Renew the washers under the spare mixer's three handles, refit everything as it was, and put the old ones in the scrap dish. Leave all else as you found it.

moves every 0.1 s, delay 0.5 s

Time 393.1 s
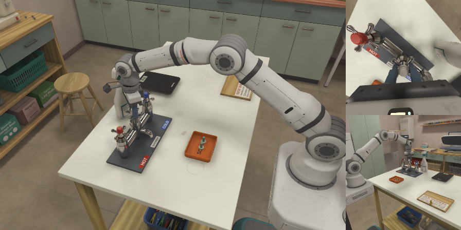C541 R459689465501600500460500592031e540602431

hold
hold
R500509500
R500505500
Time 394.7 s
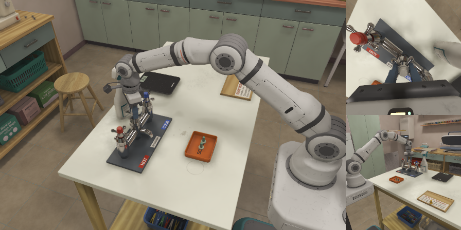C541 R459689465500600500460500592031e540601431

R501501500
R501496500
R501486500
R502474504
R505467511
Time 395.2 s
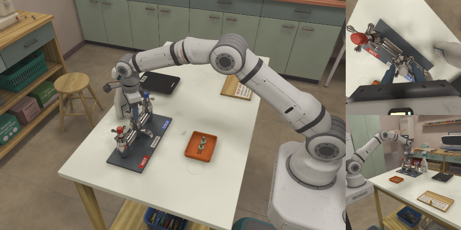C541 R458688465500600500460500592050e540601431

R510471524
R516483539
R518495547
R518503547
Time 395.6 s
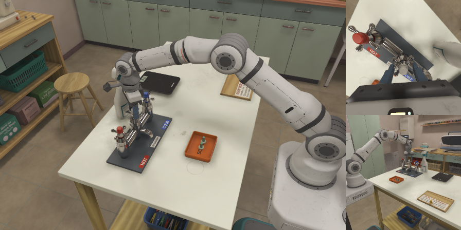C541 R459686465500600500460500592050e541600431

R515505538
R511504526
R506502515
R503500506
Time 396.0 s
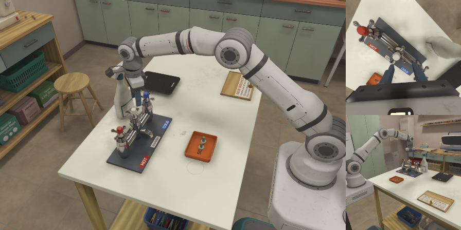C541 R462675474500600500460500592050e544598435

hold
hold
hold
hold
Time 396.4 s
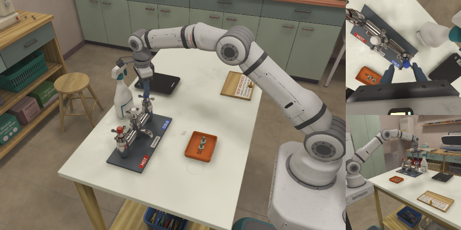C541 R469677490500600500460500592050e547600443

R499508500
R498516500
R499523500
R499524500
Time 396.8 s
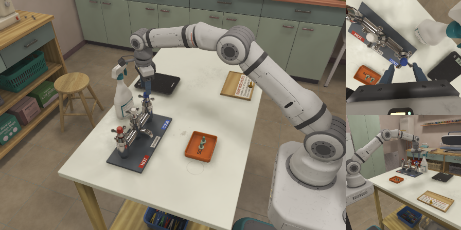C541 R470677492500600500460500592050e547600444

R500520500
R500514500
hold
R501502500
